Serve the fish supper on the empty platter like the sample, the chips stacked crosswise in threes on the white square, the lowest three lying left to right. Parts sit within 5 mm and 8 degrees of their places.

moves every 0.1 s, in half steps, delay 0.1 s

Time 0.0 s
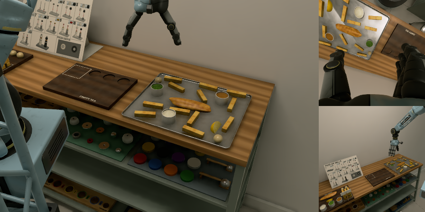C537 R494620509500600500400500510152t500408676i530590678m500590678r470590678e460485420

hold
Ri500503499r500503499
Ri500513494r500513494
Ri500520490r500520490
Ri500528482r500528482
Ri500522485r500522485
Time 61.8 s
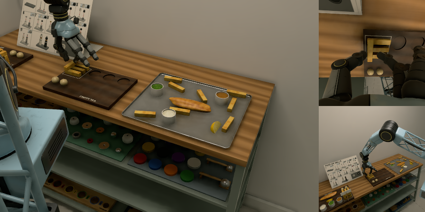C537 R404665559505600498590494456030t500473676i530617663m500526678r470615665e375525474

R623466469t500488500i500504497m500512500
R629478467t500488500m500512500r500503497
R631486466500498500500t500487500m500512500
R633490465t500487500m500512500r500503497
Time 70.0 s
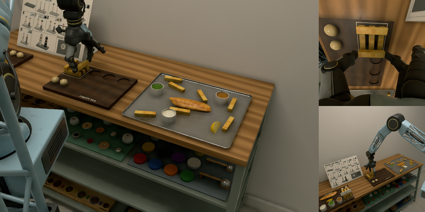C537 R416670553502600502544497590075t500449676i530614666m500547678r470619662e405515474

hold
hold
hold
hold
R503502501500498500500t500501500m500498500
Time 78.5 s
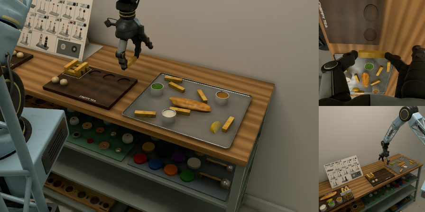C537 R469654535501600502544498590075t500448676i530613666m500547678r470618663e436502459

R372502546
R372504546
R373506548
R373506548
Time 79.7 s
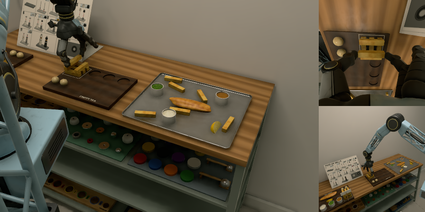C537 R408665557501600502544497590075t500448676i530613666m500547678r470618663e401515473

R502500499
hold
hold
hold
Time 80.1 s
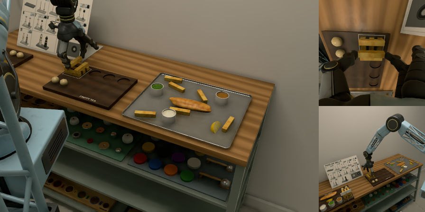C537 R408666557501600503544497590075t500448676i530613666m500547678r470618663e401516474

R498510501
R499522503
R501528502
R500522500
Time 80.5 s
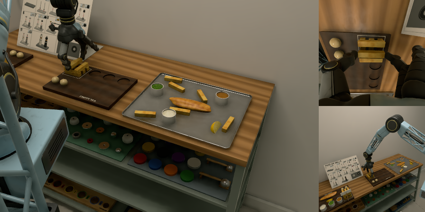C537 R408669557501600503544497590075t500448676i530613666m500547678r470618663e401517475

R501514497
R499510498
hold
R500502500
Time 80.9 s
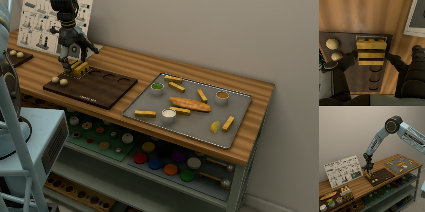C537 R408672557501600503544497590075t500448676i530613666m500547678r470618663e401519476

hold
R500500500499500498500
hold
hold
R502498499t500501500m500498500
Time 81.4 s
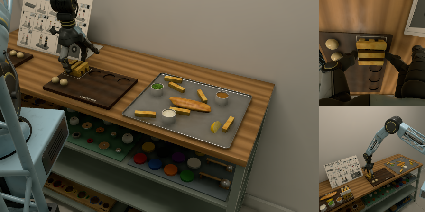C537 R408672557501600502544497590075t500448676i530613666m500547678r470618663e401519476

R502496499t500501500m500499500
R500498500t500499500m500501500
Rm500501500
R500502500t500498500m500501500
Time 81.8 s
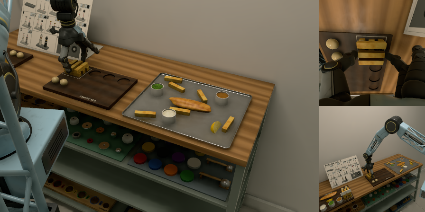C537 R408672557501600502544497590076t500448676i530613666m500547678r470618663e401519476

Rt500498500m500502500
R500490500t500495500m500504500
R500480500t500496500
R500470500t500498500i500505497m500504500r500503498
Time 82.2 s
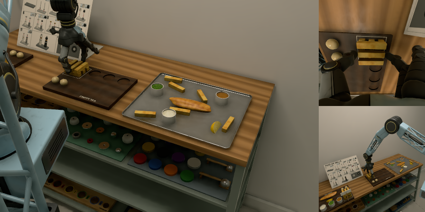C537 R408672557501600502544497590080t500446676i530613666m500550678r470618663e401519476

R502470499i500508494r500504496
R500478500i500509493r500505496
Ri500506494r500505496
Ri500504496r500505496
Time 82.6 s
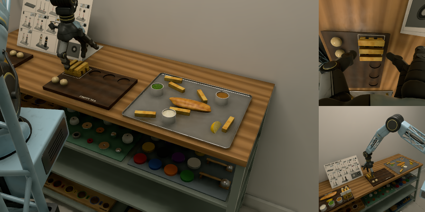C537 R408666557501600503544497590086t500444676i530620661m500553678r470619662e401516474

Ri500502498r500504496
Ri500505496
R503490498t500503500i500505496m500497500
R509472496500502500500t500506500m500493500
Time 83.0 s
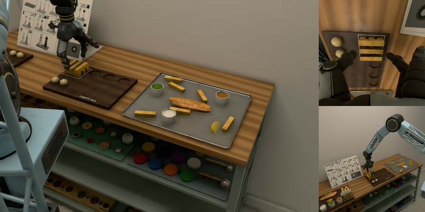C537 R408666557501600502544497590086t500444676i530621660m500553678r470622659e401516474

R533460488500504500500t500510500m500490500
R567460478500508500500t500511500m500489500
R601470467500512500500t500511500m500488500
R619480460500518500500t500512500m500488500
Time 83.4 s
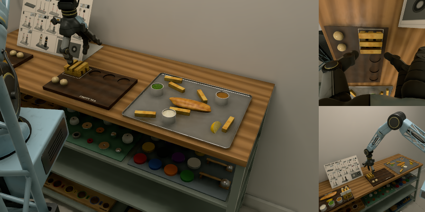C537 R414660555502600503547497588069t500452676i530623658m500544678r470621661e404511470

R624486456500520500500t500512500m500488500
R626490455500522500500t500512500m500488500
R627492457500524500500t500513500m500488500
R629494456500526500500t500511500m500494500
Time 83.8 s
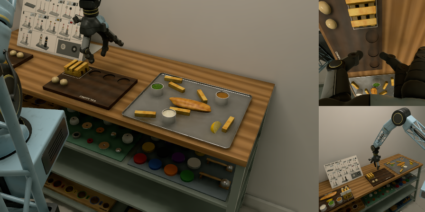C537 R439656547502600503558497581043t500464676i530623658m500531678r470621661e415506466

R628498454500528500500t500506500m500495500
R626500455501528497500t500502499m500497499
R626500455501528497500t500503499i500499501m500494499r500502498
R626498455499528498500t500502500i500502498m500499500r500505496
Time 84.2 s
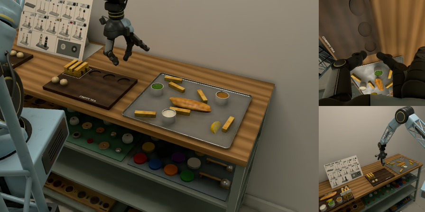C537 R464656538502600503572496569026t500474676i530623658m500523678r470621661e427505464

R629500456500528500500t500502500
R627500457502528499500i500502498
R627502457502528499500i500502498
R626504455501528497500i500503497
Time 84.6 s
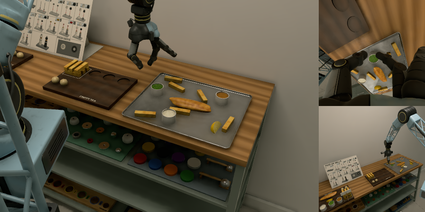C537 R490656529503600502584496553022t500476676i530623659m500521678r470623659e438506462

R626508455499526498500i500503497
R626510455499524498500
R624516456500522500500
R624522456502522499500
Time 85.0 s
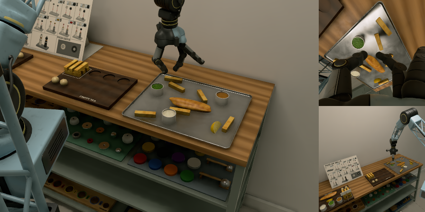C537 R515657520504600501593496537022t500476676i530622659m500522678r470623658e451510461

R617532459501518497500
R601544464501514497500
R573552473501508497500
R544556483
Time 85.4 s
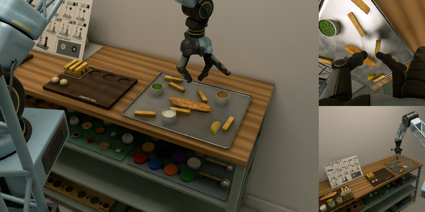C537 R538663512505600501597495525023t500476676i530622659m500522678r470623658e465518461

R517544493502502499500
R503524501
hold
hold
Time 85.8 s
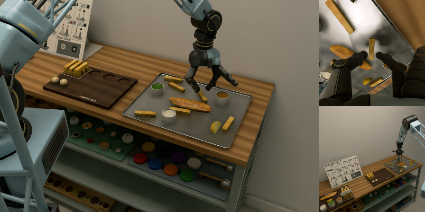C537 R544672510505600501597495523023t500476676i530622659m500522678r470623658e471525462

R499500498
R499502498
R500514500
R500528500500498500500
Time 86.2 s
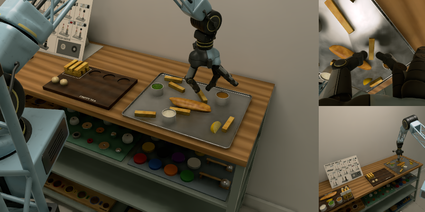C537 R544672510505600502597495523023t500476676i530622659m500522678r470623658e470524462

R500538500
R500532500
R500522500
R500514500
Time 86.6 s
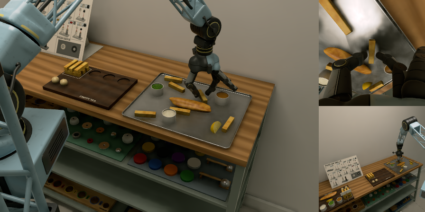C537 R545678510505600501597495523023t500476676i530622659m500522678r470623658e472528464

hold
R500502500
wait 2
R500500500t500501500i500503498m500498500
Rt500505500m500495500
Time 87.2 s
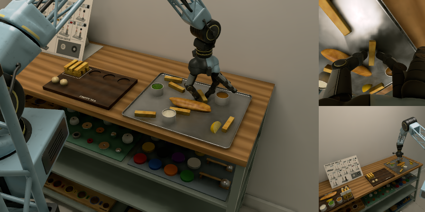C537 R545680510505600502597495523022t500476676i530622659m500522678r470623658e473529464

hold
Rm500494500
R500498500t500500501m500499500
Rt500502499i500497502m500496498r500499500
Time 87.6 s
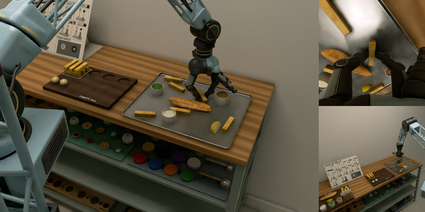C537 R545680510505600502597495523015t500479676i530624657m500518679r470623658e473529464

Ri500494505r500498502
R500496500t500504498i500494505m500495498r500497502
R500478500t500504499r500499501
R494454502i500495504
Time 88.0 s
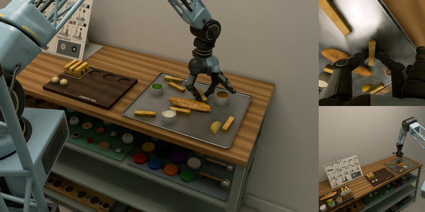C537 R545680510505600502597495523014t500480676i530619661m500517678r470618663e473529464

R468434509500496500500i500495504r500501499
R436430519500492500500e438444497
R402442529500488500500e423444503
R380460536497484499500r500498501e420450505
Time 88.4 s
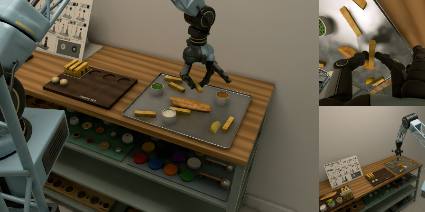C537 R536667513505600502596494527014t500480676i530614665m500517678r470618663e466521462

R368478539497480499500e423458503
R366484540498476501500r500496503e426464503
R365490539498474501500
R365492539498474501500
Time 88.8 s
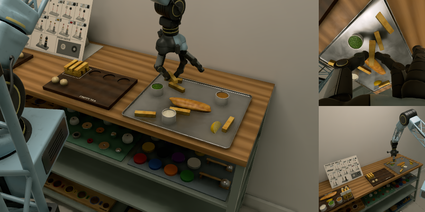C537 R510662520506600502591494540014t500480676i530614666m500517678r470615665e450511463

R365496539498472501500
R365498539501472502500
R367500538501470502500
R365500539501470502500
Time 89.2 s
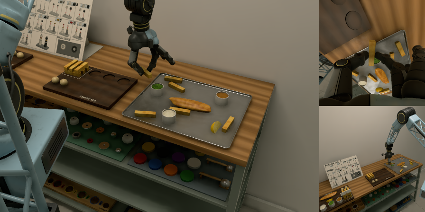C537 R480662529505600504580494559014t500480676i530614666m500517678r470614666e434506464

R366500540498470501500
R366500540498470501500
R365500539498470501500
R367500538501472502500
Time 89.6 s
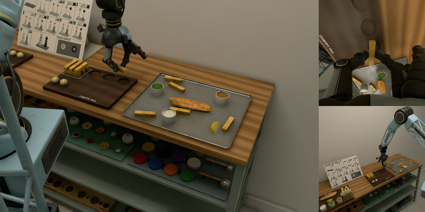C537 R456662536504600504568495573014t500480676i530614666m500517678r470614666e424505465

R365500539501474502500
R366502540501476502500
R368502539500478500500
R371504537500480500500
